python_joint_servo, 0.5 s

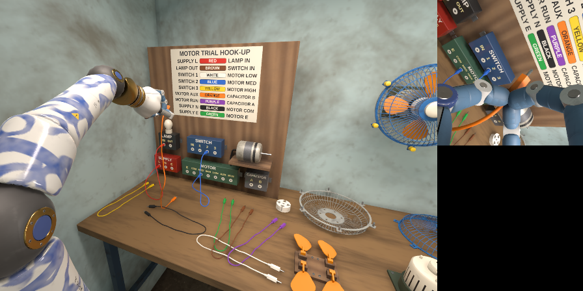R joints -30 -19 -3 91 -30 46 87, 493 115 435, 92 8 -38, 28 -82 51, 1, tips 0 -9 133, 5 3 130, -8 6 133. Torso joints 327. Base. Camera -66 -306 547, 88 35 -33, 37 -93 2
arm.servo_j([-0.527, -0.326, -0.055, 1.585, -0.523, 0.798, 1.513])
arm.gripper.move(0.001)
arm.move_thumb(0.000, -0.009, 0.133)
arm.move_index(0.005, 0.003, 0.130)
arm.move_middle(-0.008, 0.006, 0.133)
torso.move(0.327)
base.move(0.000, 0.000, 0.000)

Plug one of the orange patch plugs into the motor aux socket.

arm.servo_j([-0.508, -0.270, 0.029, 1.292, -0.658, 0.886, 1.582])
arm.gripper.move(0.000)
arm.move_thumb(0.000, -0.003, 0.129)
arm.move_index(0.000, 0.000, 0.127)
arm.move_middle(0.001, -0.001, 0.126)
